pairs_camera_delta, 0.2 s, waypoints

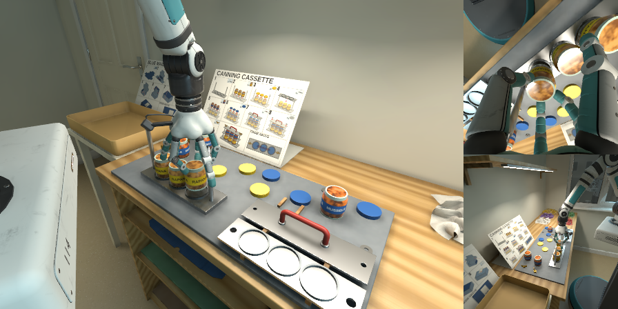R -96 25 611, 1 87 48, 65 -37 66, 46, tips 0 -31 147, 94 -30 143, 18 25 147, -18 25 146, -93 -30 143. Base. Camera 1252, -1 -88 -48

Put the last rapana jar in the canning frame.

position x=+0 y=+6 z=+3 rotation rx=+0.1 ry=+0.0 rz=+0.0 grip=-15 thumb thumb_x=+0 thumb_y=+6 thumb_z=-2 index index_x=+0 index_y=+0 index_z=+0 middle middle_x=-3 middle_y=-6 middle_z=-2 ring ring_x=+2 ring_y=-3 ring_z=-1 little little_x=+0 little_y=+0 little_z=+0
